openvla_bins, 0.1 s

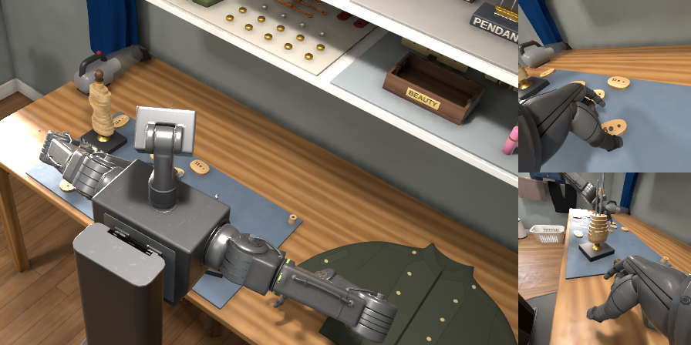R 38 351 1788, -60 68 42, -34 -69 64, 39, tips 12 4 105, 13 75 106, 6 36 62, -8 34 55, -18 33 50. L -268 46 2109, 39 59 71, 17 70 -69, 40, tips 13 -3 104, 13 -75 105, 5 -36 62, -9 -34 55, -18 -33 50. Base. Camera 1596, 11 -71 -70

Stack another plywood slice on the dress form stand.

127 128 128 128 128 128 122 128 128 128 128 128 128 128 128 128 128 128 128 128 128 128 127 128 128 128 128 128 126 128 128 128 128 128 128 128 128 128 128 128 128 128 128 128 126 143 124
